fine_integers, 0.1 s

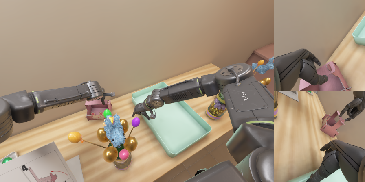R 487 -190 46, -7 -8 -99, 61 78 -11, 61, tips 12 -12 103, 12 87 105, 5 36 62, -8 34 56, -18 33 50. L 616 -14 132, 0 0 -100, -99 15 0, 20, tips 13 -17 105, 13 -62 106, 5 -37 62, -8 -34 56, -18 -33 50. Base. Head -21 46. Camera 130 -31 670, 65 -25 -72, -36 -93 0
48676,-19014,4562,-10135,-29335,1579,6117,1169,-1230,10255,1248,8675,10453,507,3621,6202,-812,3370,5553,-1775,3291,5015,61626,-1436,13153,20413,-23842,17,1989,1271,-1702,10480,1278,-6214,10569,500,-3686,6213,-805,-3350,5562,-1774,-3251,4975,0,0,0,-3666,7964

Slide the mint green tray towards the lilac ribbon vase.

48214,-14831,4580,-10157,-29366,1523,5815,1372,-932,10354,1230,8926,10368,506,3613,6202,-817,3360,5583,-1730,3290,5008,63075,2965,14783,19960,-23838,458,402,1272,-2843,10479,1327,-4966,10570,497,-3696,6215,-808,-3341,5517,-1731,-3268,4951,2,-14,-1,-3666,7964
